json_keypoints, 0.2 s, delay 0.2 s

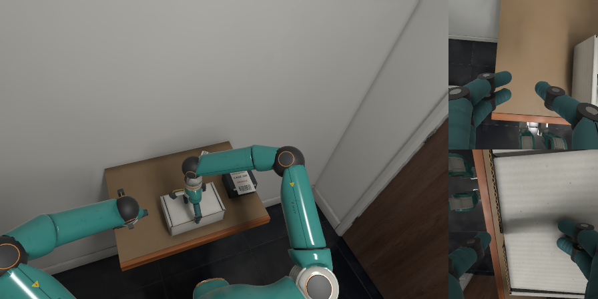R 480 -60 94, -8 1 -100, 100 0 -8, 78, tips 0 -47 145, 12 48 146, -12 48 146. L 490 162 141, 40 0 -92, 2 -100 0, 27, tips 0 23 145, 12 -22 147, -12 -22 146. Base. Camera -46 134 1067, 59 -32 -74, -38 -92 10
{"right": {"points": [489.7, -60.9, 213.7, 430.8, -60.2, 98.1, 528.8, -59.8, 90.0], "thumb": [0.0, -47.2, 145.2], "index": [11.5, 48.2, 146.2], "middle": [-11.5, 48.5, 146.0]}, "left": {"points": [443.0, 161.8, 251.6, 490.8, 138.4, 141.5, 490.1, 185.7, 141.3], "thumb": [0.0, 22.8, 145.4], "index": [11.5, -21.6, 146.6], "middle": [-11.5, -21.7, 146.3]}, "base": [0.0, 0.0, 0.000]}

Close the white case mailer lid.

{"right": {"points": [491.1, -60.9, 215.9, 431.0, -60.4, 101.2, 527.5, -59.9, 91.7], "thumb": [0.0, -47.1, 145.0], "index": [11.5, 47.0, 146.6], "middle": [-11.5, 46.1, 147.4]}, "left": {"points": [443.4, 161.8, 251.2, 491.2, 138.4, 141.1, 490.4, 185.8, 140.9], "thumb": [0.0, 22.9, 145.4], "index": [11.5, -21.7, 146.5], "middle": [-11.5, -21.9, 146.3]}, "base": [-0.1, 0.0, 0.000]}
